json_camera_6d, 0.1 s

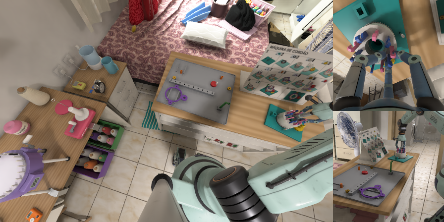R 792 36 653, 4 35 93, 99 -14 1, 15, tips 0 -15 146, 14 8 146, -13 8 147. Base. Camera 704, 0 -36 -93
{"arm": {"position": [0.792, 0.036, 0.653], "rotation": [-0.133, -0.925, 0.355, 0.990, -0.137, 0.014], "gripper": 0.015, "thumb": [0.000, -0.015, 0.146], "index": [0.014, 0.008, 0.146], "middle": [-0.013, 0.008, 0.147]}, "base": [0.000, 0.000, 0.000]}

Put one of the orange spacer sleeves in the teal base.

{"arm": {"position": [0.792, 0.032, 0.643], "rotation": [-0.133, -0.925, 0.355, 0.990, -0.137, 0.014], "gripper": 0.014, "thumb": [0.000, -0.015, 0.146], "index": [0.014, 0.008, 0.146], "middle": [-0.013, 0.007, 0.147]}, "base": [0.000, 0.000, 0.000]}
